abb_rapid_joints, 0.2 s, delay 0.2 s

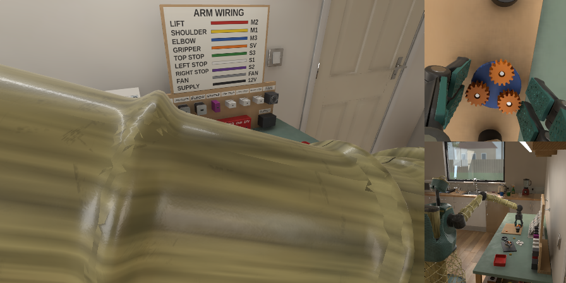R joints 112 3 -70 88 -113 71 -77, 650 -731 880, 1 0 -100, -10 -100 0, 66. Torso joints 525. Camera 365 -162 1263, -20 -86 -47, -97 24 -3
MoveAbsJ [111.7,2.6,-69.8,87.9,-113.4,71.2,-77.0], vmax, fine, tool0;
g_MoveTo 65.7;
Set_torso [525.5];

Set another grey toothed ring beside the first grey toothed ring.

MoveAbsJ [116.4,1.6,-73.1,90.7,-117.0,74.1,-80.0], vmax, fine, tool0;
g_MoveTo 91.7;
